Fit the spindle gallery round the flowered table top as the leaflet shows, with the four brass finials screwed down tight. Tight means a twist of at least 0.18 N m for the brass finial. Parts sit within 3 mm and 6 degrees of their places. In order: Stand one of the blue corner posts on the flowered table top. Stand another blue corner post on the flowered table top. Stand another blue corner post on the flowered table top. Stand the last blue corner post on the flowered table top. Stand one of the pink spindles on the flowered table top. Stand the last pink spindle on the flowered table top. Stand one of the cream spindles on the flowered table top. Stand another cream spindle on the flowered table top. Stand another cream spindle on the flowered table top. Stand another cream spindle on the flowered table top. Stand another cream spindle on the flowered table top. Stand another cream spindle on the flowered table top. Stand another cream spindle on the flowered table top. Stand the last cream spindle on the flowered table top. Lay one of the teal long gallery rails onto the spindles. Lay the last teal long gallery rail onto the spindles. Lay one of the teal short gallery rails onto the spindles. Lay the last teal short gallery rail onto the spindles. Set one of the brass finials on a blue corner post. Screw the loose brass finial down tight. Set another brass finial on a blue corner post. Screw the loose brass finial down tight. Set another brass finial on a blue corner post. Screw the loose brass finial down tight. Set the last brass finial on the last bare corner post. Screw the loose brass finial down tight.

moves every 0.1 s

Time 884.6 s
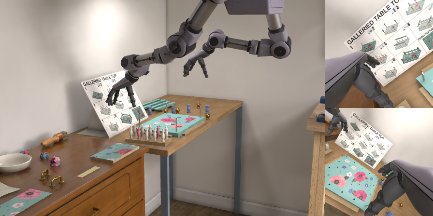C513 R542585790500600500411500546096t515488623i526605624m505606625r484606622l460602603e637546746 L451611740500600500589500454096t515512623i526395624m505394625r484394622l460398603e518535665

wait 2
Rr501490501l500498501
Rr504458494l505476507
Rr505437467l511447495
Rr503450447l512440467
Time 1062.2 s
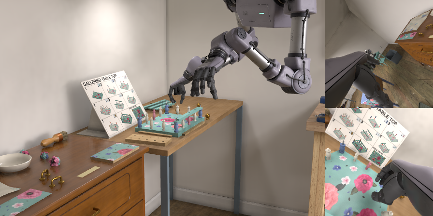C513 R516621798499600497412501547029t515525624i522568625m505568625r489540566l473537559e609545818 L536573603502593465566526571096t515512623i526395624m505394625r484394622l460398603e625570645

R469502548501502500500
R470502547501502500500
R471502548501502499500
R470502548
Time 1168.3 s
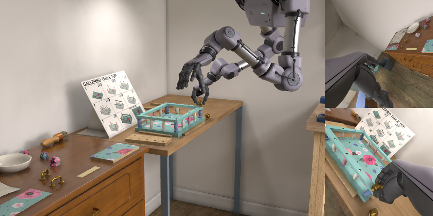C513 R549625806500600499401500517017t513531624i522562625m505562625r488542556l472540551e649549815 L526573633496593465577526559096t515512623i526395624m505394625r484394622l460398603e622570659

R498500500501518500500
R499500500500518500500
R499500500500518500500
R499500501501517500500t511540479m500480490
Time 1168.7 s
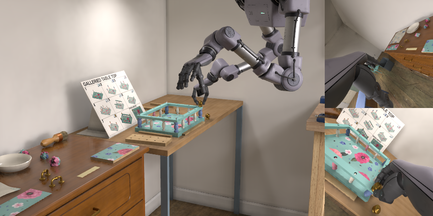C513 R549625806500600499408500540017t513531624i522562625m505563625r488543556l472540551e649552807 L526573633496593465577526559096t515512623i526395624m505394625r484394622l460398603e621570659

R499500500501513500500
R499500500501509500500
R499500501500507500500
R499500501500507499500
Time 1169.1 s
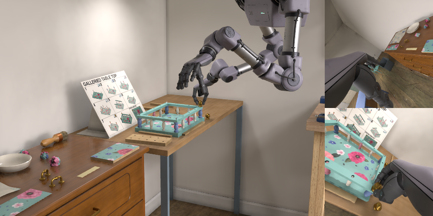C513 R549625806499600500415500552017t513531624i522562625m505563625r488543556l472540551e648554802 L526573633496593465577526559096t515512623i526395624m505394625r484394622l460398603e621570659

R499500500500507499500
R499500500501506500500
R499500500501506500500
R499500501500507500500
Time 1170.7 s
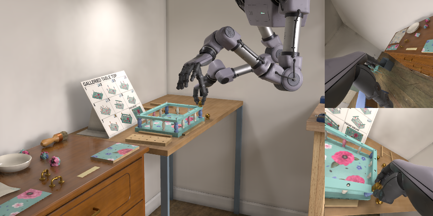C513 R549625806500600500436500577017t513531624i522562625m505563625r488543556l472540551e645559793 L526573633496593465577526559096t515512623i526395624m505394625r484394622l460398603e621570659

R499499501500507500500
R500500500500499500500
R500500500500497500500
hold
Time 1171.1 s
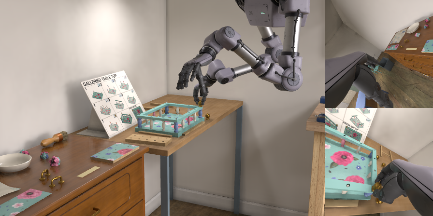C513 R549625806500600500437500577017t514531624i522562625m505562625r488543556l472540551e645559793 L526573633496593465577526559096t515512623i526395624m505394625r484394622l460398603e621570659

hold
R499500500t514540478
Rt512536483i498483493m500483492
Rt505516495i499493498m500493497
Rt499500500i500501500m500500501
Rm500501500
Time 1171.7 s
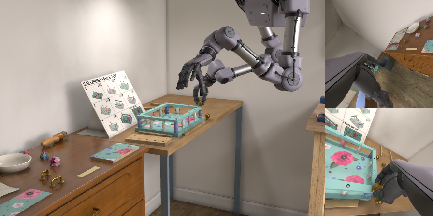C513 R549625806500600500437500578020t512529624i522563625m505564626r488543556l472540551e644559793 L526573633496593465577526559096t515512623i526395624m505394625r484394622l460398603e621570659

Rt501500500i500501500
Rt502500499i500501500m500501499
R500500500500500500500t502499500i500502500m500502500
Rt502494500i501507500m500506500r500499502l500499502
Rt502492500i501509500m500508500r500499505l500499504
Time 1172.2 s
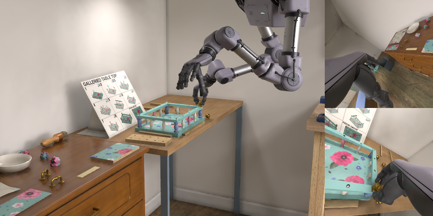C513 R549625806500600500437500578024t513527624i522565625m505566625r488543556l472540551e644559793 L526573633496593465577526559096t515512623i526395624m505394625r484394622l460398603e621570659

Rt501495500i501506500m500505500r500499505l500499504
Rt500499500i500501500r500499505l500499504
R500499500t500501500r500499505l500499504
R500492500500499500500r500499504l500499504
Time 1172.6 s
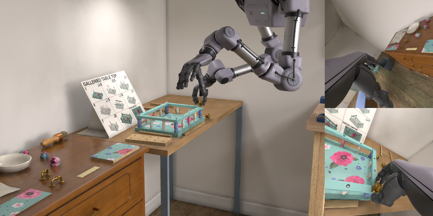C513 R549625806500600500437500578036t515521624i523572625m505572625r489541562l473539556e644559793 L526573633496593465577526559096t515512623i526395624m505394625r484394622l460398603e621570659

R500482500500498500500r500499503
R495477508500496500500l500499501
R488478519500495500500
R479489531500495500500
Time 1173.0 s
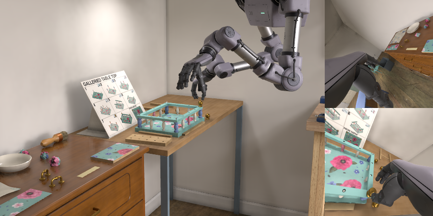C513 R548618807499600499434500576035t515522624i523571625m505572625r489540566l473538559e644557800 L526573633496593465577526559096t515512623i526395624m505394625r484394622l460398603e621570659

R474504539501495500500
R473514542501495500500
R472516543500495500500
R472516543500495500500
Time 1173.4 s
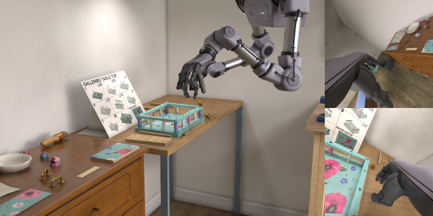C513 R536621826500600500428500570035t515522624i523571625m505572625r489540566l473537559e632553824 L526573633496593465577526559096t515512623i526395624m505394625r484394622l460398603e621570659

R472516543500496500500
R473517542500496500500
R473516542501495500500
R476520537501495500500
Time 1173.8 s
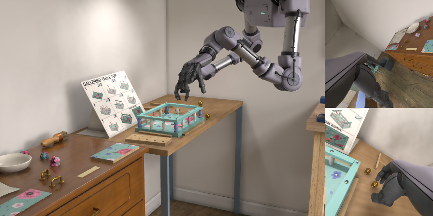C513 R526627841500600499425501566035t515522624i523571625m505572625r489540566l473537559e620550835 L526573633496593465577526559096t515512623i526395624m505394625r484394622l460398603e621570659

R481524529501496501500
R489524516500497501500
R496520506
R499512501500499500500
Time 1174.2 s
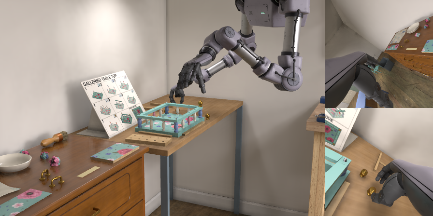C513 R519636851500600500421500562035t515522624i523571625m505572625r489540566l473537559e613553833 L526573633496593465577526559096t515512623i526395624m505394625r484394622l460398603e621570659

R501505499
hold
hold
R500502500
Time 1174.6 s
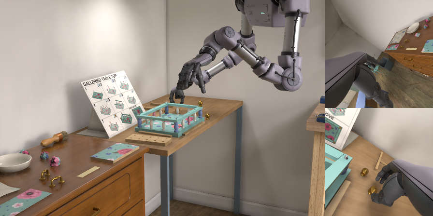C513 R520638851500600500421500561035t515522624i523571625m505572625r489540566l473537559e613554832 L526573633496593465577526559096t515512623i526395624m505394625r484394622l460398603e621570659

R500505502
R500508503501499500500
R500511503
R501514501500500500500
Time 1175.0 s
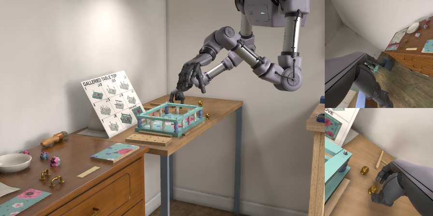C513 R519642852500600500420500560035t515522624i523571625m505572625r489540566l473537559e611555830 L526573633496593465577526559096t515512623i526395624m505394625r484394622l460398603e621570659

R500515500
R500511500
R500507500
R500504500
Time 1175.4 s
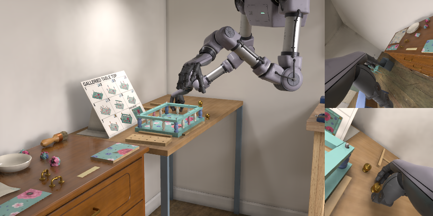C513 R520646852500600500421500561035t515522624i523571625m505572625r489540566l473537559e610557827 L526573633496593465577526559096t515512623i526395624m505394625r484394622l460398603e621570659

hold
hold
hold
Rt500503500i500498500m500497500
R500500500500499500500t500504500i500496500m500495500
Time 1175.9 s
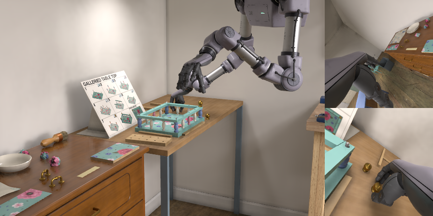C513 R520646852500600500421500561034t515522624i523571625m505571625r489540566l473537559e609558827 L526573633496593465577526559096t515512623i526395624m505394625r484394622l460398603e621570659

Rm500495500
R500500500500500500500t500504500i500496500m500495500
Ri500496500m500495500
Rt500503500i500496500m500495500
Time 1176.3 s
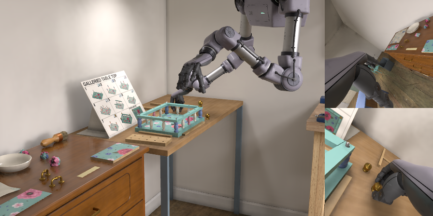C513 R520646852500600500420500560023t515527624i522566625m505565625r489540566l473537559e609558827 L526573633496593465577526559096t515512623i526395624m505394625r484394622l460398603e621570659

Rt500504500i500496500m500495500
Rt500499500i500496500m500500499
Rt500501500i500501500m500499499
Rt501507498i500499499m500496498r500500499
Rt501513497i500497499m500494498r500500497l500500498
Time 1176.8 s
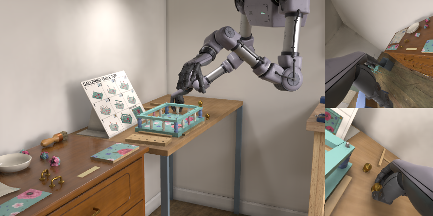C513 R519646852500600500420500560022t515527624i522563625m505563625r489540566l473537559e609558827 L526573633496593465577526559096t515512623i526395624m505394625r484394622l460398603e621570659

Rt501511498i500495499
Rr500500497l500500497
Rr500500497
Rl500500498
